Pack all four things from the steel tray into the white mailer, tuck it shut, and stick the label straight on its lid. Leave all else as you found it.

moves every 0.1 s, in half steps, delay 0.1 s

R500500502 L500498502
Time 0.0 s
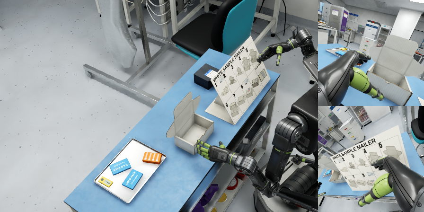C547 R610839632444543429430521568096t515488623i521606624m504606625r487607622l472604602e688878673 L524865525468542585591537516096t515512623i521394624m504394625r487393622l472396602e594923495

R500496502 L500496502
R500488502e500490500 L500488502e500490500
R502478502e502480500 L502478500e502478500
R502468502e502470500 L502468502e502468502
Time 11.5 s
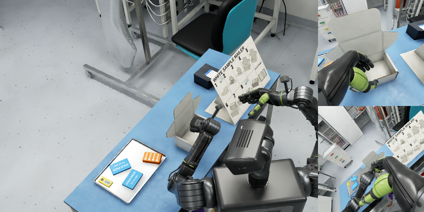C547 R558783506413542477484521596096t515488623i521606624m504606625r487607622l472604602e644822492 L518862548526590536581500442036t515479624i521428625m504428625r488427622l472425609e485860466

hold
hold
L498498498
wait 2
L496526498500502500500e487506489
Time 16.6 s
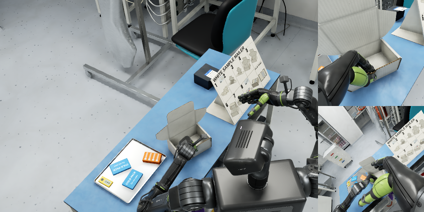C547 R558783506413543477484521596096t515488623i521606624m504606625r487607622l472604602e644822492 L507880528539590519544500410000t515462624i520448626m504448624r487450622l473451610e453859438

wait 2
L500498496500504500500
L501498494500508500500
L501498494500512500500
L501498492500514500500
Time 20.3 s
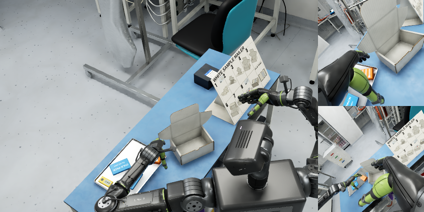C547 R557783506413543476484521596096t515488623i521606624m504606625r487607622l472604602e644822492 L469865509522597509508507401096t515518620i521388621m504388622r487386618l471390598e421811414

L437504471502530528500
L423510467503534534500
L410516464503540538500
L406522464501542538500
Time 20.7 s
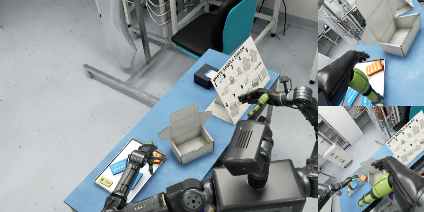C547 R557783506413543477484521596096t515488623i521606624m504606625r487607622l472604602e644822492 L453866503503600508482508402096t515518620i521388621m504387622r487386618l471390598e424818403

L411526466501538536500
L425524473503532530500
L444518479502524524500
L471508489501512514500e501496492
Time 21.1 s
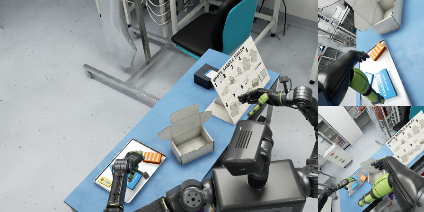C547 R557783506413543477484521597096t515488623i521606624m504606625r487607622l472604602e644822492 L433872496481597512455502411096t515518620i521388621m504387622r487386618l471390598e427822395

hold
L502496498
hold
L502500498
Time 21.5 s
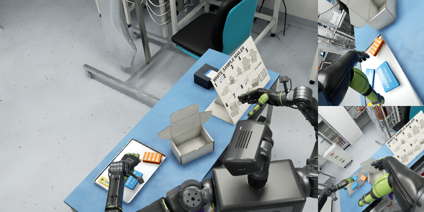C547 R557783506413543477484521596096t515488623i521606624m504606625r487607622l472604602e645822492 L429873495476596514450500413096t515518620i521388621m504387622r487386618l471390598e427821394

L500512502
L498524504
L497536506
L497546508
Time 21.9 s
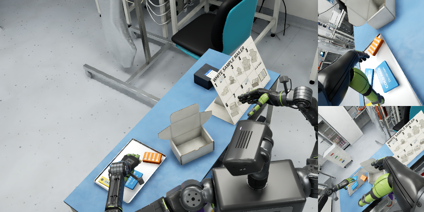C547 R557783506413543477484521597096t515488623i521606624m504606625r487607622l472604602e644822492 L429875495476596514450500413096t515518620i521388621m504387622r487386618l471390598e427821395

L497548508
L497548508
L498540504
L500532500e495494512
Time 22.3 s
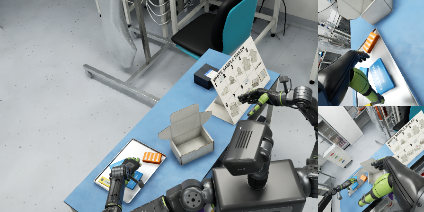C547 R557783506413543477484521597096t515488623i521606624m504606625r487607622l472604602e644822492 L428886497476596513450500413096t515518620i521388621m504387622r487386618l471390598e426821399

L502524498e497496508
L502516498
L502508498
hold
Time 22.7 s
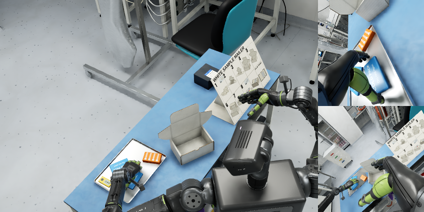C547 R557783506413543477484521597096t515488623i521606624m504606625r487607622l472604602e644822492 L427893498476596514450500413096t515518620i521388621m504387622r487386618l471390598e425821401

hold
Li501500500
hold
L502500498
L502502498i501500499
L502504498
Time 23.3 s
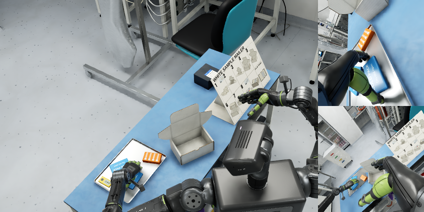C547 R557783506413543477484521597096t515488623i521606624m504606625r487607622l472604602e644822492 L427894498476596514450500413096t515518620i521388621m504387622r487386618l471390598e425821401

L502496498
L502496498
Li500501501
Li500500501
